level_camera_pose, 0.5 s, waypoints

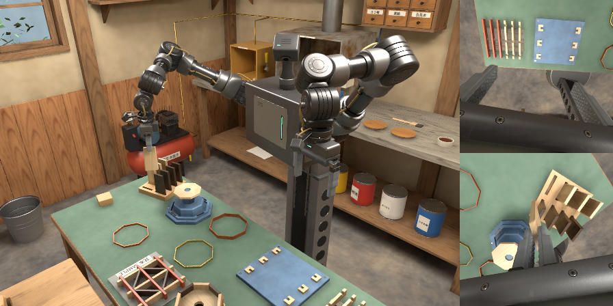R -359 663 1379, -3 100 1, -16 -2 99, 8. L 198 496 804, 0 100 0, -53 0 85, 110. Base. Camera 920, -2 45 89, 100 3 0
R410666595497600501484498599008 L549624451500600500447500585110 B500500500

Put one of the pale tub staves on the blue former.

R429668575492600501406492532000 L550624451
